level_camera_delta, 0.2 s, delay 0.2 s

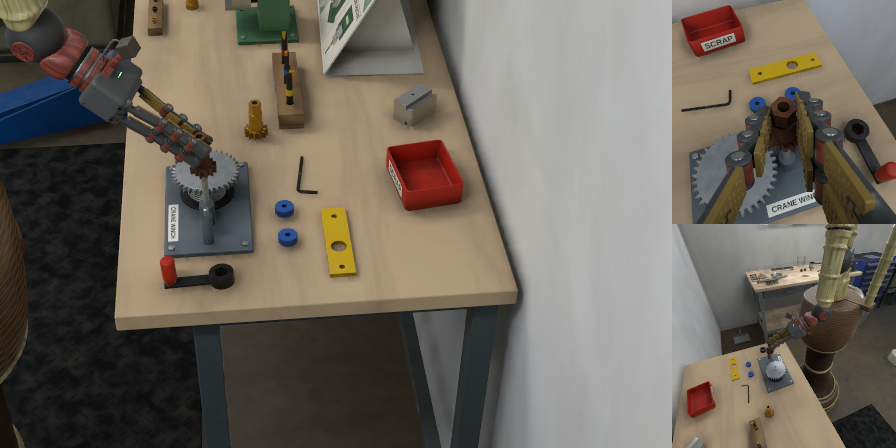R -202 1018 1337, 79 60 -13, -17 1 -99, 22. Camera 1181, 1 66 75, 100 -1 0

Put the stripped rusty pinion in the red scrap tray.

R563473519500502500491
